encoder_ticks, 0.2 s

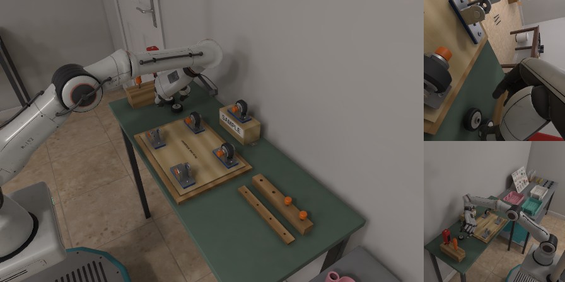R joints -6 54 44 -8 133 137, 697 234 68, 19 58 -79, -97 21 -8, 40, tips 21 24 176, 21 109 178, 8 62 105, -14 57 94, -30 55 85. Torso joints 356. Base. Camera 321 -718 665, 39 68 -62, 85 -52 -3
1982,2666,2550,1954,3566,3605,40,21,24,176,21,109,178,8,62,105,-14,57,94,-30,55,85,356,0,0,2048

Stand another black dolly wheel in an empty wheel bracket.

2005,2678,2570,2099,3487,3679,40,21,24,176,21,109,178,8,62,105,-14,57,93,-30,55,84,356,0,0,2048
